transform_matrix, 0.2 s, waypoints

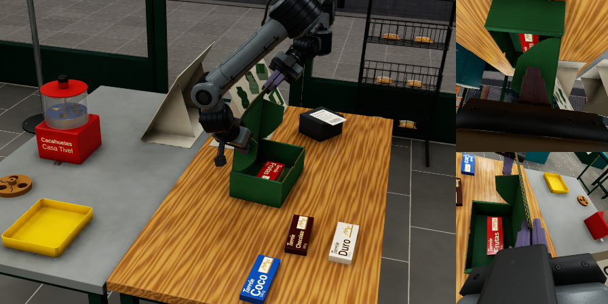R 226 147 279, 60 68 -43, 78 -38 49, 7. L 296 373 184, -36 -60 -71, 86 -51 0, 0. Base. Camera 327 1838 948, 1 -88 -47, -100 -2 2
right matrix: -0.167 0.785 0.597 0.226 0.629 -0.382 0.677 0.147 0.759 0.489 -0.430 0.279; gripper: 0.007
left matrix: 0.360 0.861 -0.358 0.296 0.614 -0.508 -0.604 0.373 -0.702 -0.003 -0.712 0.184; gripper: 0.000
base: 0.000 0.000 0.000

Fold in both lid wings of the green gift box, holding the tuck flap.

right matrix: -0.269 0.689 0.673 0.223 0.693 -0.347 0.631 0.151 0.669 0.637 -0.384 0.272; gripper: 0.000
left matrix: 0.357 0.862 -0.359 0.285 0.612 -0.507 -0.608 0.357 -0.706 -0.003 -0.708 0.184
